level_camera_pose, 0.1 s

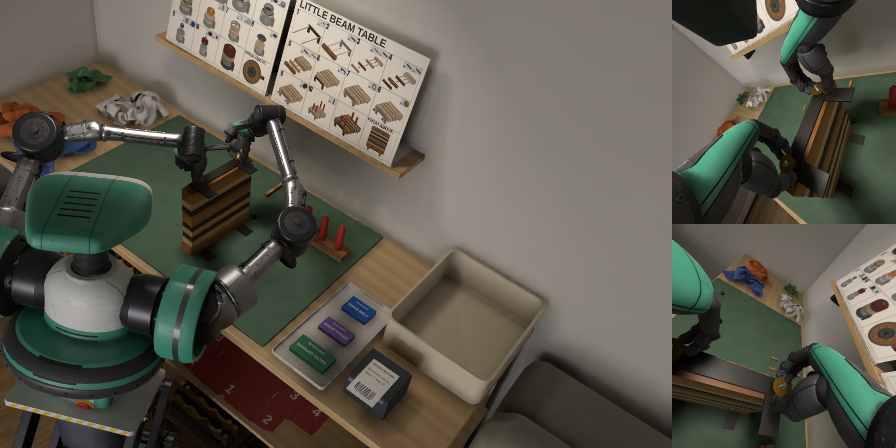R -110 1147 1498, 0 100 0, -61 0 79, 23, tips 15 28 125, 24 66 125, 6 65 126, -10 40 66, -21 39 59. L -205 1147 1381, 1 100 1, 21 1 -98, 23, tips 14 -27 125, 24 -65 125, 6 -66 125, -10 -40 66, -21 -39 59. Base. Camera 2232, 9 67 74, 99 -14 0
R473787624500600500439500579023t500500500i500500500m500500500r500500500l500500500 L449787595501600501521501402023t500500500i500500500m500500500r500500500l500500500 B500500500

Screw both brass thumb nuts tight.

R472787624500600500436500577006t500512497i499495499m500495498r500500497l500500497 L449787595501600501525501403007t502488497i499504499m500503499r500500497l500500497
